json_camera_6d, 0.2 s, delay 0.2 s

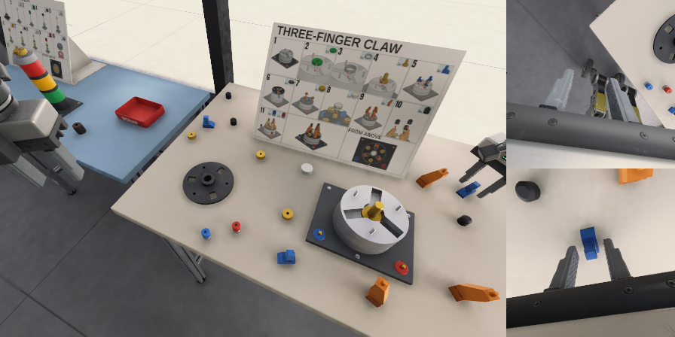R 529 40 549, 0 62 79, -39 -72 57, 36. L -313 10 366, 0 62 79, 98 -17 14, 47. Base. Head 0 52. Camera 487, 0 -62 -78
{"right": {"position": [0.529, 0.040, 0.549], "rotation": [-0.921, 0.308, -0.240, -0.390, -0.723, 0.570], "gripper": 0.036}, "left": {"position": [-0.313, 0.010, 0.366], "rotation": [-0.216, -0.767, 0.604, 0.976, -0.168, 0.135], "gripper": 0.047}, "base": [0.000, 0.000, 0.000], "head": [-0.001, 0.902]}

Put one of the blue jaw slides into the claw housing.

{"right": {"position": [0.528, 0.041, 0.550], "rotation": [-0.920, 0.308, -0.240, -0.391, -0.723, 0.569], "gripper": 0.000}, "left": {"position": [-0.314, 0.010, 0.366], "rotation": [-0.216, -0.767, 0.604, 0.976, -0.168, 0.135], "gripper": 0.047}, "base": [0.000, 0.000, 0.000], "head": [-0.001, 0.901]}
